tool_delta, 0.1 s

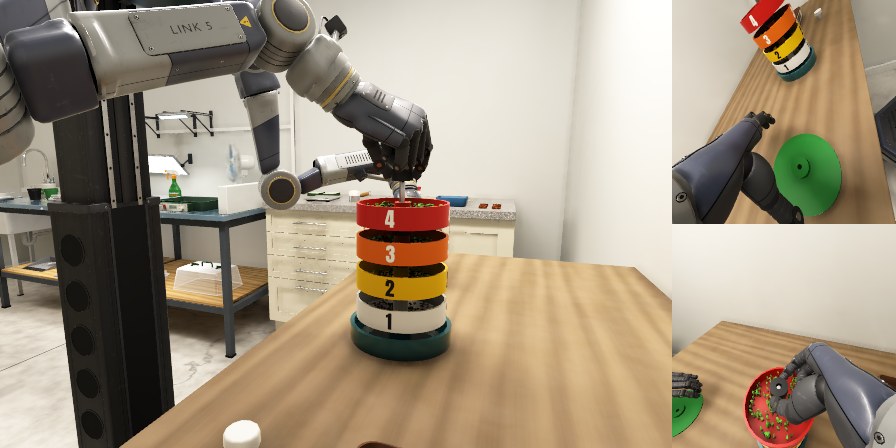R 93 19 567, 22 81 55, 93 0 -38, 14, tips 16 25 124, 16 65 125, 7 45 62, -10 43 56, -22 42 51. L 160 211 905, 0 100 0, -22 0 98, 96, tips 15 37 106, 21 -130 107, 4 -130 108, -12 -131 105, -31 -125 84. Base. Camera 268, 0 16 99, 100 1 0

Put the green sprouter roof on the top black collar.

R496500504500500500486t501515496i501487496m500500500r500500500l501499501 Lt500500500i500499500m500499500l500500499 B500500500
